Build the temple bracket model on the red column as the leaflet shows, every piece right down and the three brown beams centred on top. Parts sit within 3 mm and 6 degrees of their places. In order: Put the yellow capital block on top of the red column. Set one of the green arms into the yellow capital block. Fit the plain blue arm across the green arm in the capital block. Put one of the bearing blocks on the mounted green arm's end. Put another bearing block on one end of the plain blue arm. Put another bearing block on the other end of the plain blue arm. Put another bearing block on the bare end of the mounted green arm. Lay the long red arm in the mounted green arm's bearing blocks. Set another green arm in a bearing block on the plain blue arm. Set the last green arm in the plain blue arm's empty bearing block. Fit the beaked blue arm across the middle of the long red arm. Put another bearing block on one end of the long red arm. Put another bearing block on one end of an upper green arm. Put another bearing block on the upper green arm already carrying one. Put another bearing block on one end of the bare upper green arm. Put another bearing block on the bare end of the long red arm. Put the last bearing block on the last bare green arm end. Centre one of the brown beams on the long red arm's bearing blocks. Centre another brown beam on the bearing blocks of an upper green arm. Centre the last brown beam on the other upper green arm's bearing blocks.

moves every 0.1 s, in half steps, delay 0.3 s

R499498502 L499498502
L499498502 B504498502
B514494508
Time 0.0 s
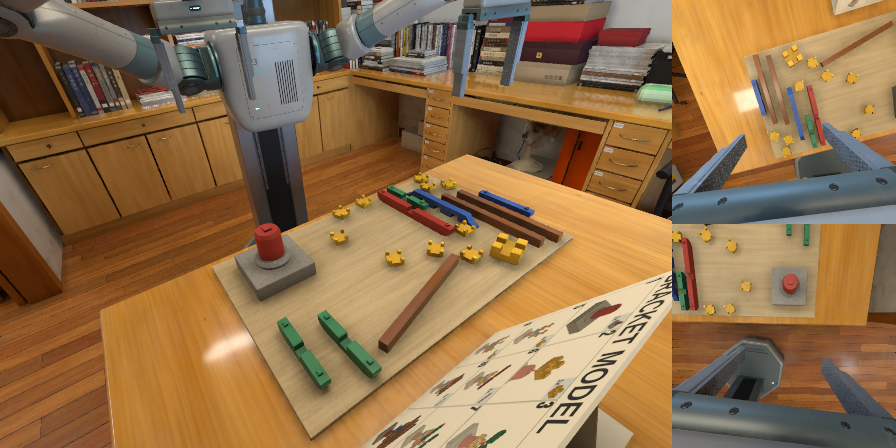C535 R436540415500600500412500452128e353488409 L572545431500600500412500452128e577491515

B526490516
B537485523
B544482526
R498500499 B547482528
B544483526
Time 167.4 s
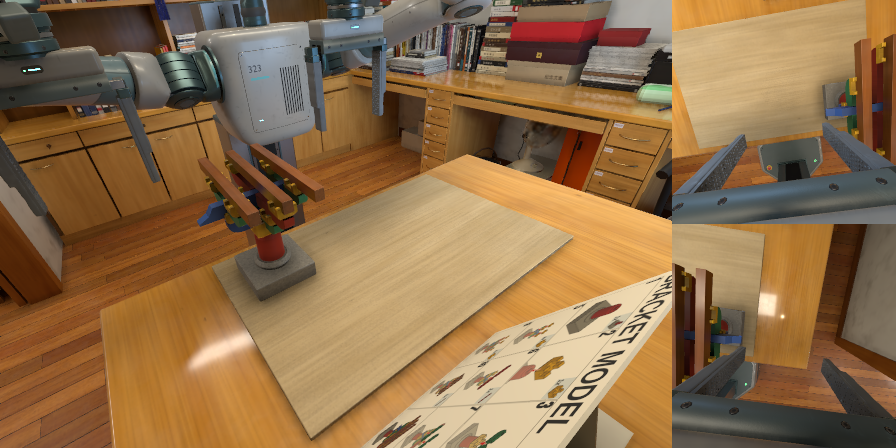C535 R414551346500600500419500442128e339512374 L502551411500600500418500442128e567498464

hold
hold
hold
hold
hold
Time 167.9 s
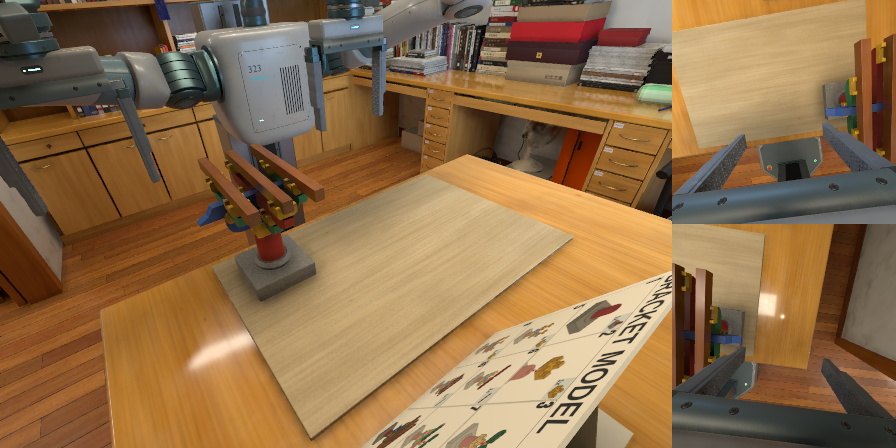C535 R414551346500600500419500442128e339512374 L502551411500600500418500442128e567498464

done
